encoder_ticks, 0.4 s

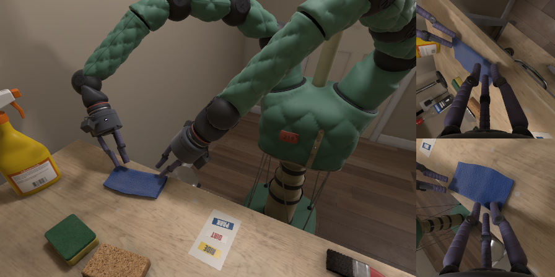R joints 41 43 15 58 26 65 61, 580 -456 918, 27 59 -76, 90 -44 -2, 22. L joints -35 68 2 83 46 7 44, 556 -326 920, 26 -59 -77, -76 37 -54, 22. Torso joints 265. Camera 894 -18 1352, -72 -36 -59, -45 89 1
2511,2541,2221,2711,2343,2783,2744,22,1654,2818,2065,2993,2570,2130,2547,22,265

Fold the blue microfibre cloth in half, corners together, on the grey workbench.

2513,2475,2176,2723,2324,2874,2945,22,1639,2721,1980,3123,2336,2170,2953,22,265
